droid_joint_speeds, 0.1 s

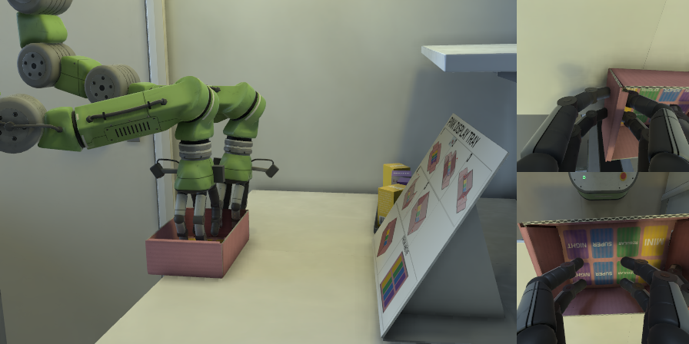R joints -23 3 44 54 136 126 69, 507 -15 53, 0 0 -100, 0 100 0, 53, tips 19 -35 147, 18 34 147, -18 34 147, -18 -34 147. L joints -4 2 60 28 47 -117 139, 524 128 33, -12 -13 -98, 8 -99 12, 3, tips 18 23 144, 18 4 141, -18 3 143, -18 21 143. Torso joints 752. Base. Camera 868 -1043 405, -23 95 -21, 97 23 -2

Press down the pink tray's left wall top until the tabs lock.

[0.06, 0.10, 0.15, -0.08, -0.16, 0.25, -0.13, 0.56, 0.000, 0.000, 0.000, 0.000, 0.000, 0.000, 0.000, 0.000, 0.000, 0.000, 0.000, 0.000, -0.02, 0.45, -0.31, -0.26, 0.00, 0.03, -0.08, 1.00, 0.000, 0.000, 0.000, 0.000, 0.000, 0.000, 0.000, 0.000, 0.000, 0.000, 0.000, 0.000, 0.000, 0.000, 0.000, 0.00]
